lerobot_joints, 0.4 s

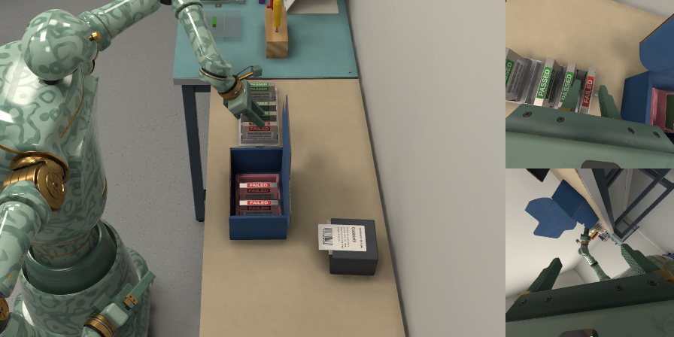R joints 33 104 -89 119 10 73 -64, 288 -325 91, 50 86 -7, -52 24 -82, 110. L joints 114 46 -116 116 -147 73 63, 575 206 98, 57 0 -82, 0 -100 0, 34. Torso joints 248. Base. Camera 537 -1103 1375, 1 66 -75, 100 -1 0
{"right_j1.pos": 33.2, "right_j2.pos": 104.2, "right_j3.pos": -89.4, "right_j4.pos": 119.5, "right_j5.pos": 9.9, "right_j6.pos": 72.8, "right_j7.pos": -63.7, "right_grip.pos": 100, "left_j1.pos": 113.6, "left_j2.pos": 45.8, "left_j3.pos": -115.7, "left_j4.pos": 115.8, "left_j5.pos": -147.3, "left_j6.pos": 73.4, "left_j7.pos": 62.8, "left_grip.pos": 31, "t1.pos": 247.9, "forward.pos": 0.0, "left.pos": 0.0, "turn_left.pos": 0.0}

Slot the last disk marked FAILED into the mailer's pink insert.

{"right_j1.pos": 33.2, "right_j2.pos": 104.4, "right_j3.pos": -89.4, "right_j4.pos": 119.6, "right_j5.pos": 9.8, "right_j6.pos": 72.9, "right_j7.pos": -63.6, "right_grip.pos": 100, "left_j1.pos": 109.7, "left_j2.pos": 45.1, "left_j3.pos": -116.7, "left_j4.pos": 114.6, "left_j5.pos": -151.6, "left_j6.pos": 71.4, "left_j7.pos": 66.1, "left_grip.pos": 31, "t1.pos": 247.4, "forward.pos": 0.0, "left.pos": 0.1, "turn_left.pos": 0.0}
